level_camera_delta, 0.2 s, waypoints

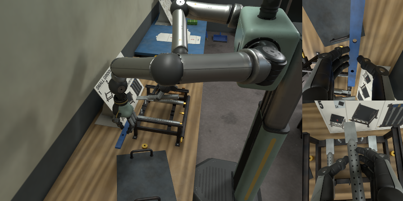R 24 773 1011, -48 87 12, 22 -2 98, 19, tips 0 -16 143, 23 17 145, 0 21 147, -23 11 145. L -121 755 760, 7 100 -2, -97 7 24, 17, tips 0 20 144, 23 -15 146, 0 -15 146, -23 -14 146. Base. Camera 933, 0 62 79, 100 1 0

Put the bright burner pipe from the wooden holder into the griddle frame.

R497532494500500500485t500536477i500477490m500471487r500483492 L500499501500500500486t500463479i500526486m500517493r500526487 B500500500
